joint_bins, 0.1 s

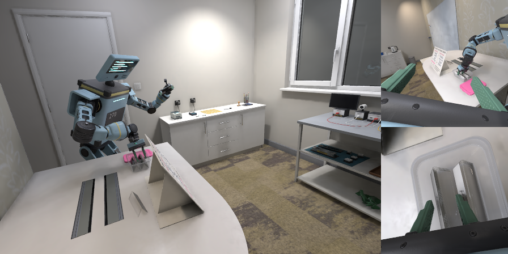R joints 87 58 -94 127 -144 88 133, 424 -300 48, 36 -28 -89, -81 -56 -15, 44. L joints 56 48 4 105 -50 80 -67, 459 275 422, 13 -99 -7, -92 -9 -39, 110. Torso joints 425. Base. Camera 990 -1346 580, -19 94 -29, 98 18 -8

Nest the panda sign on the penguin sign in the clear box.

138 131 128 134 138 133 127 103 127 128 128 128 128 128 128 255 129 128 128 128
